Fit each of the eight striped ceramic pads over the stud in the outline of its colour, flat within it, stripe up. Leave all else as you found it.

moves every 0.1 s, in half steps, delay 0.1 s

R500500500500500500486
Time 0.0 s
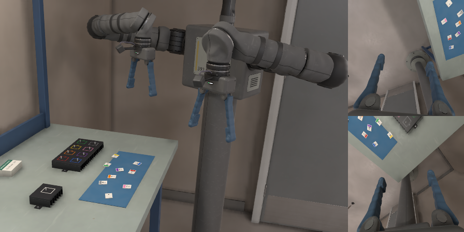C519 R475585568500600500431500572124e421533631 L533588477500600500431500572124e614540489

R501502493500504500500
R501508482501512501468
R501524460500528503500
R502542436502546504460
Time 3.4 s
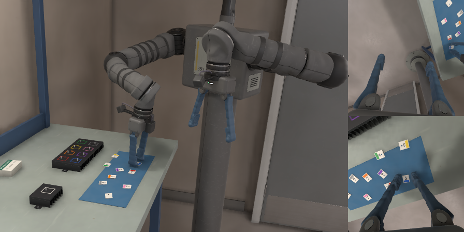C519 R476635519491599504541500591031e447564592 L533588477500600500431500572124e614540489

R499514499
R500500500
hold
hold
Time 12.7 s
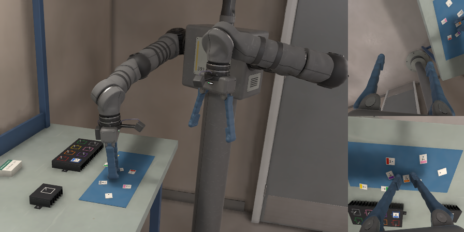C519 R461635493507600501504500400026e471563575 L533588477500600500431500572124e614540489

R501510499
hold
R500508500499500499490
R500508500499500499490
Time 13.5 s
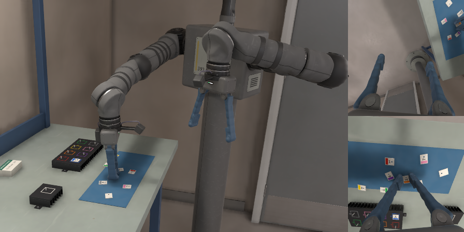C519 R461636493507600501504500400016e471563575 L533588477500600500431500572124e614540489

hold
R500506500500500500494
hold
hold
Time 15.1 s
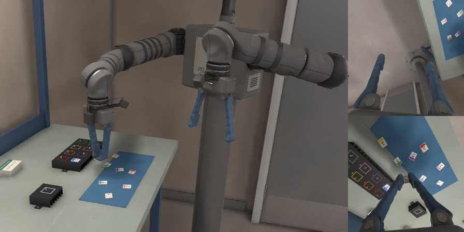C519 R446624502502600500586499449014e452556586 L533588477500600500431500572124e614540489

R438500540500380503500
R436500539502382504500
R436500539502382504500e462490535
R439500539502382504500
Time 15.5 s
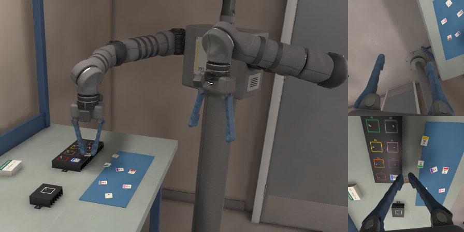C519 R436624509499600501598501517014e444553592 L533588477500600500431500572124e614540489

R438500540503380503500
R438500540504380504500
R439500539506382505500
R443502535507392504500
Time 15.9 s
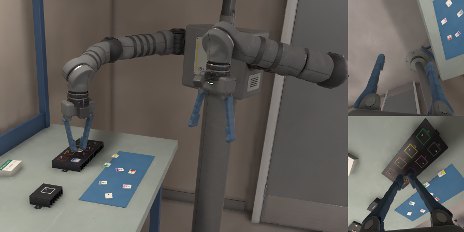C519 R425624516496600501563502578014e438551598 L533588477500600500431500572124e614540489

R452504531506406503500
R464510521504432501500
R479514513501458501500
R490516507501480501500
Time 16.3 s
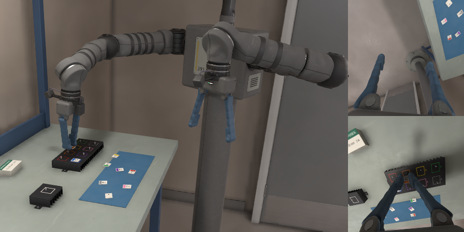C519 R418626520494600501522500598014e436549601 L533588477500600500431500572124e614540489

R497512503
hold
hold
hold
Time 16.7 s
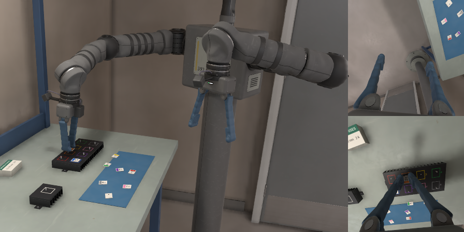C519 R417627521493600501519500598014e435550601 L533588477500600500431500572124e614540489

hold
R497502500
hold
R497504500
R499504499
R500506500
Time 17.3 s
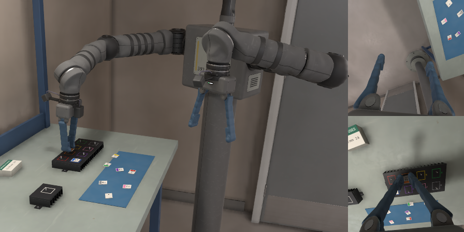C519 R417627521493600501519500598014e436551601 L533588477500600500431500572124e614540489

R500506500
R500506500
R500506500
R500508500
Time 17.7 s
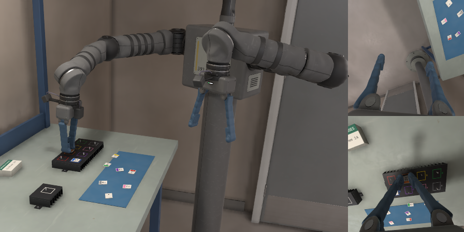C519 R417629521493600501519500598014e436551601 L533588477500600500431500572124e614540489

R500508500
R500508500
R500506500
R500504500
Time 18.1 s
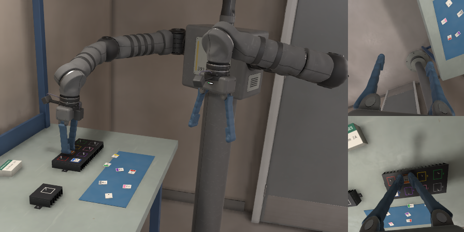C519 R417630521493600501519500598014e436552601 L533588477500600500431500572124e614540489

hold
R500502500
hold
hold
R500502500500500500512
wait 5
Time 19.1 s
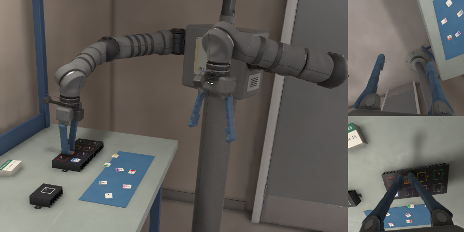C519 R417630521493600501519500598014e436552601 L533588477500600500431500572124e614540489

hold
hold
hold
hold
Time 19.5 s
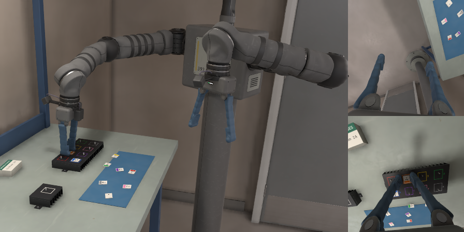C519 R417630520493600501519500598025e436552601 L533588477500600500431500572124e614540489

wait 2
R500494503
R504484501500498500505
R517466497501496499500
R536454487501490496500
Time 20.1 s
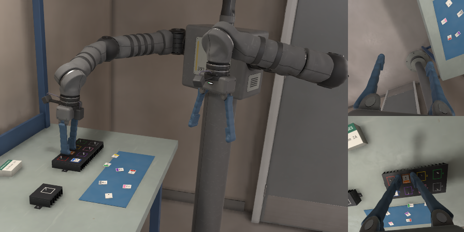C519 R418628521493600501518500598026e435550601 L533588477500600500431500572124e614540489

R568458476501482493500
R598472468501474490500e519492477
R620486462501468487500
R632496459502466486500
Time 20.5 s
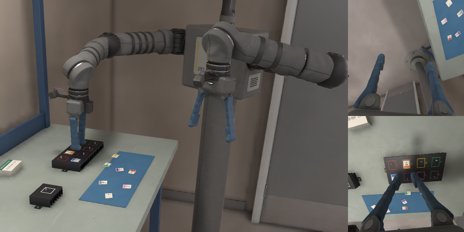C519 R432622516498600501505499600030e438548598 L533588477500600500431500572124e614539489

R634504458501466484500
R634510458499466486500
R623520462499468486500
R606530468500472489500
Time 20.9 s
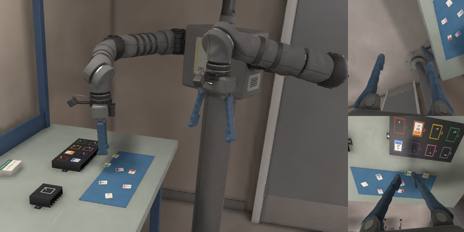C519 R455623509506600502484499599030e445549590 L533588477500600500431500572124e614539489

R576538477500480492500
R546540486497488494500
R522532494498494496500
R508524497
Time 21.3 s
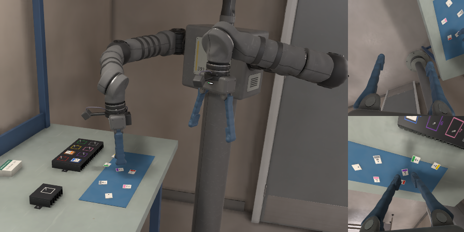C519 R465630506510599503475500597030e450554587 L533588477500600500431500572124e614539489

R501512499
hold
hold
hold
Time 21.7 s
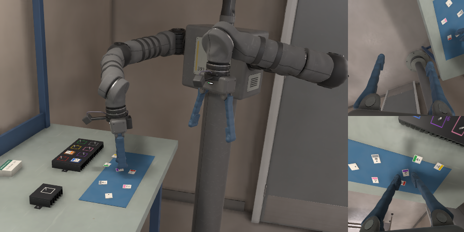C519 R466631506510599503475500597030e450555586 L533588477500600500431500572124e614540489

hold
R500508500
R500518500
R500526500
R500526500
R500522500
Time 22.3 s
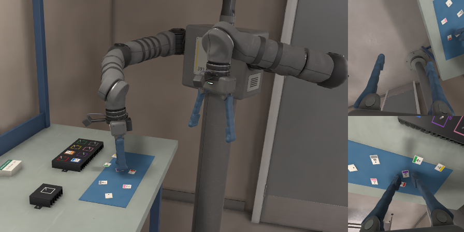C519 R466634506511599503475500597030e451557586 L533588477500600500431500572124e614540489

R500516500
hold
R500510500
R500510500500500500490
R500510500500500500490
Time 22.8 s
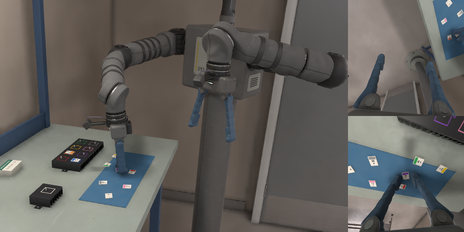C519 R466636506510599502475500597030e451557586 L533588477500600500431500572124e614540489

R500510500500500500490
R500510500500500500490
R501508499500500500490
hold
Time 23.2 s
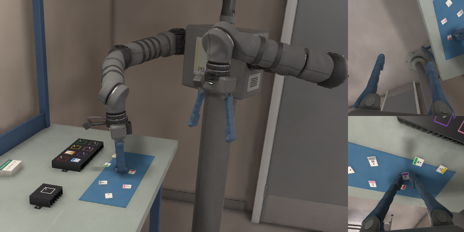C519 R465636506510599502475500597015e451557586 L533588477500600500431500572124e614540489

R503508500500500500495
hold
R501506501500500500496
R501506501501500499505
hold
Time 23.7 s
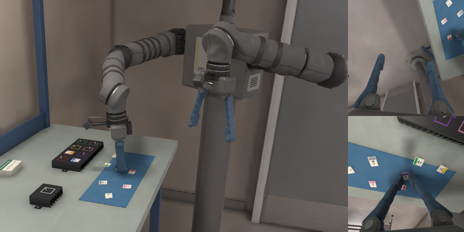C519 R465636506509600502475500597014e451557586 L533588477500600500431500572124e614540489

hold
hold
R501506501500500500500
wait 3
R501496501
R499484501
R486460506500506500500
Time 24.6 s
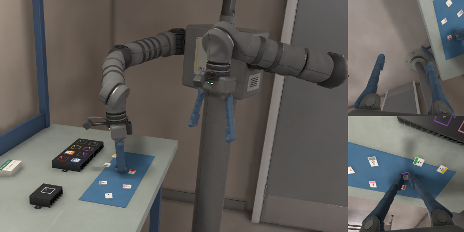C519 R466636506509600503475500597014e451557586 L533588477500600500431500572124e614540489

R466440513500512500500e471472522
R434436524500524500500
R408450534501534499500
R385468541500542500500
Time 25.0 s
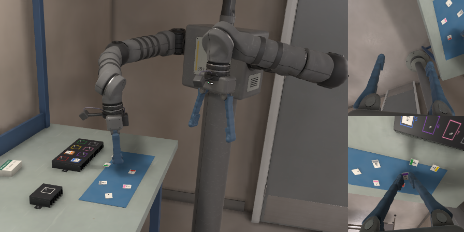C519 R459627508509600501484500599014e445552591 L533588477500600500431500572124e614540489

R380486544500544500500
R385496541500542500500
R401500536501536501500
R430506525501526501500
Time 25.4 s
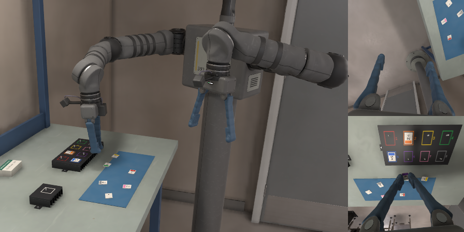C519 R439624515510599499509500600014e437551600 L533588477500600500431500572124e614540489

R457512517500516503500
R480518506
R492516503
R497512500
